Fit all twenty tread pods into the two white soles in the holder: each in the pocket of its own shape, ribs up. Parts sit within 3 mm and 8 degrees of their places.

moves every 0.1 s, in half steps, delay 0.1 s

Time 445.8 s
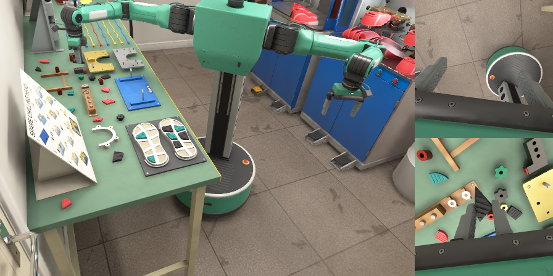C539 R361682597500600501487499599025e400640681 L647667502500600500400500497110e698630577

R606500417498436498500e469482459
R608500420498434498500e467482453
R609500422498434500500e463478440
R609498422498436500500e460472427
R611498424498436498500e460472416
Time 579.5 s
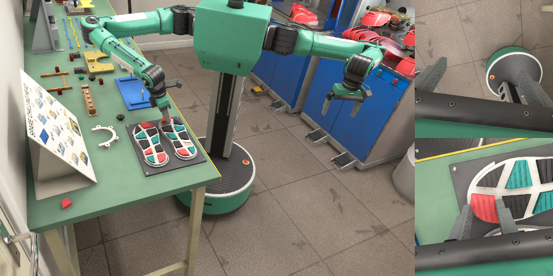C539 R472701522523597511541500409037e389630575 L647667502500600500400500497110e698631577

hold
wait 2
R497500504
hold
R497500504
hold
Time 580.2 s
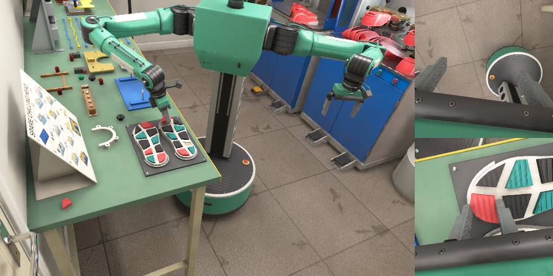C539 R472701522523597511541500409037e389630575 L647667502500600500400500497110e698631577

hold
R498506502500496500500
R496512501
R498514502500498502500
R497512504
R499512504
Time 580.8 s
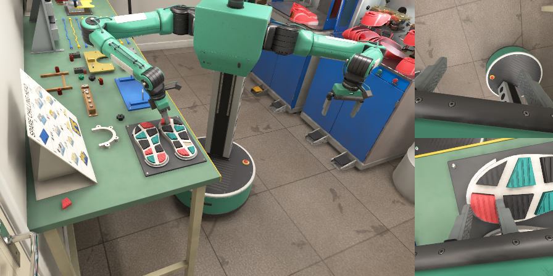C539 R472704522523597511543501410037e389631574 L647667502500600500400500497110e698631577

R500510502
R500506502
hold
hold
R500498502
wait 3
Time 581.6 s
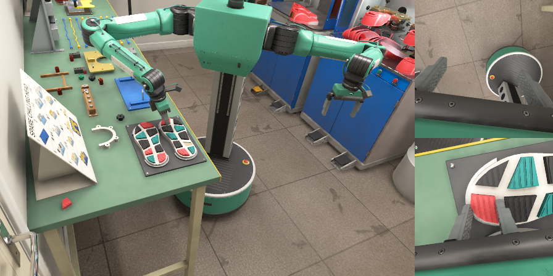C539 R472705522522597511543501410037e389632574 L647667502500600500400500497110e698631577

R500500502500500500510
R500500502500500500506
hold
R498498502
R498496502
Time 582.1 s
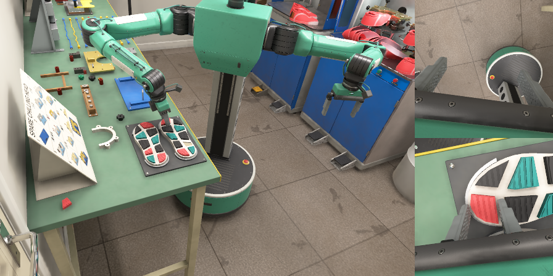C539 R472706522522597511543501410043e389632574 L647667502500600500400500497110e698631577

R498490502
R497474504
R493444507
R478416516
R453398531497500504500e474454556
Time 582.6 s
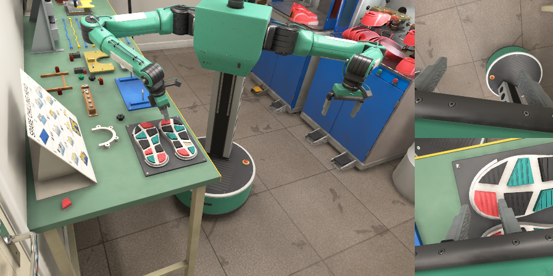C539 R471697523522597511543501410043e389630575 L647667502500600500400500497110e698631577

R427394551497500505540e464454587
R404394562496500507540e461462613
R390406572496498507540e466470630
R387432575496498509538
R387456573496500509500
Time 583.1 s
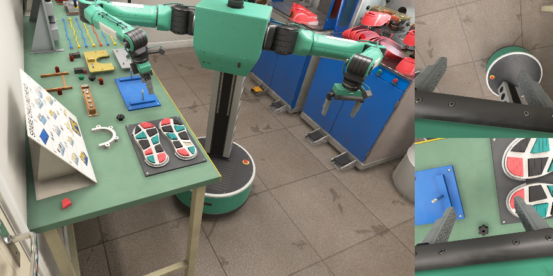C539 R448671538516598507543500410100e380619601 L647667502500600500400500497110e698631577

R385480573496500509500
R385494573498500510500
R385500575498500510500
R385502575496500509500
R385502575496500511500
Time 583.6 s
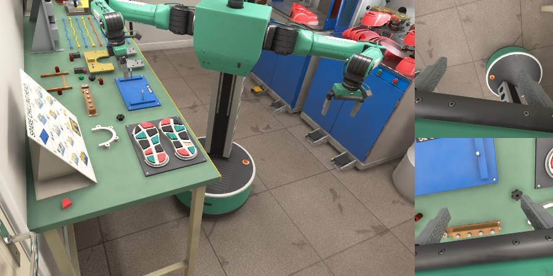C539 R418667557508600504543500410110e379625637 L647667502500600500400500497110e698631577

R392500570496500511500
R404500562496500509500e531524582
R421500549498500508500e525522558
R451500533
R476500516
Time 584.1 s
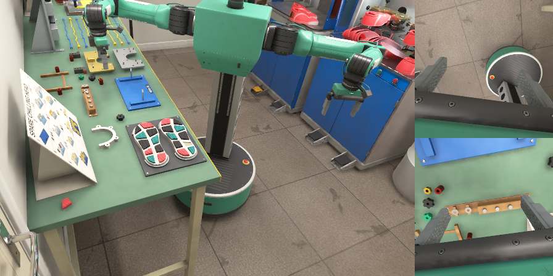C539 R394667573501600500543500410110e387631662 L647667502500600500400500497110e698631577

R493502507500500502500
hold
hold
hold
hold
B500501499
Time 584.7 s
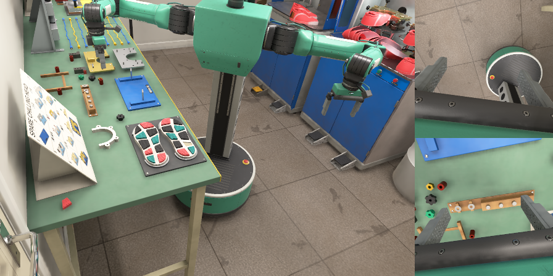C539 R392667574500600500543500410110e388631665 L647667502500600500400500497110e698631577

B501504495
B502510488
B503516480
B504522472
B506528465
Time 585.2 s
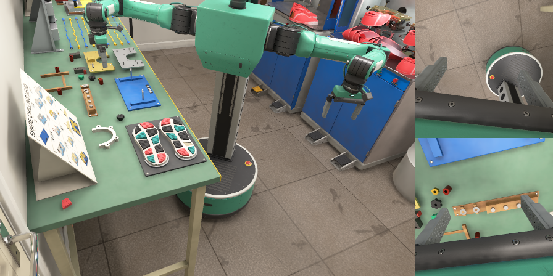C539 R394668578500600500539500408110e393631668 L646667495500600500400500501110e700631570

B507534458
B508538451
B510543445
B511548439
B512552434
